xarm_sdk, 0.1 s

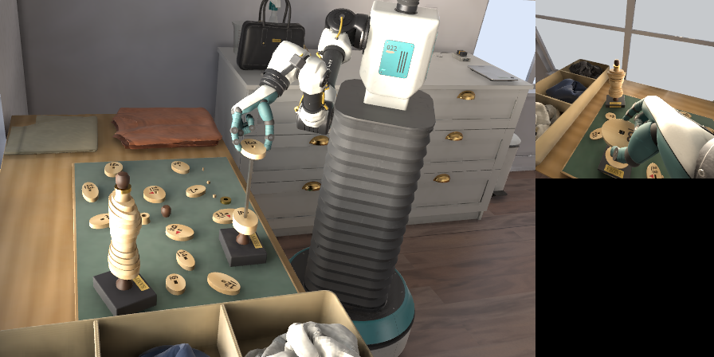R 672 -293 299, 44 25 -87, 49 -87 0, 33, tips 16 12 124, 16 77 125, 7 45 63, -10 42 56, -22 42 51. Base. Camera 1768 -70 822, -87 -14 -47, -22 97 11
arm.set_servo_cartesian([672.0, -292.6, 299.0, -179.8, -30.1, 29.3])
arm.set_gripper_position(296)
arm.move_thumb(15.8, 12.3, 124.5)
arm.move_index(15.7, 76.9, 125.3)
arm.move_middle(6.5, 44.6, 63.0)
arm.move_ring(-10.4, 42.2, 56.0)
arm.move_little(-22.0, 42.0, 50.7)
base.move(0.0, 0.0, 0.0)

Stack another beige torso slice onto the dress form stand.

arm.set_servo_cartesian([671.8, -292.3, 297.0, -179.8, -30.1, 29.5])
arm.set_gripper_position(160)
arm.move_thumb(17.7, 39.1, 119.5)
arm.move_index(18.4, 49.9, 118.4)
arm.move_middle(6.6, 44.6, 63.0)
arm.move_ring(-10.6, 42.4, 55.8)
arm.move_little(-21.6, 42.0, 50.6)
base.move(0.1, 0.0, 0.0)
